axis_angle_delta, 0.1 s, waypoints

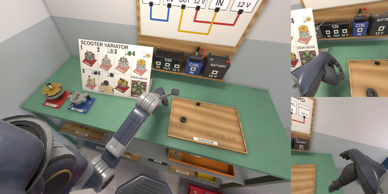R 338 -410 1130, 46 15 -87, 81 -46 36, 96, tips 15 -12 123, 21 106 124, 4 106 125, -13 107 122, -28 104 102. L 519 43 878, 24 -44 -86, -91 -42 -4, 5, tips 15 -32 124, 16 -61 125, 6 -44 67, -10 -40 59, -21 -39 54. Base. Head 18 52. Camera 104 22 1422, 59 19 -78, 31 -95 0

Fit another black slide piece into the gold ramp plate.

right position: 0.0 0.0 0.0
left position: -1.5 4.8 1.0; rotation: 0.01 0.01 1.00 5.5; gripper: 0.0; thumb: 0.1 -1.4 -0.4; index: 0.2 1.3 -0.4; middle: 0.0 0.0 -0.3; ring: 0.0 0.0 -0.1; little: 0.0 -0.1 -0.2
base: 0.0 0.0 0.0
head: -0.1 -0.1
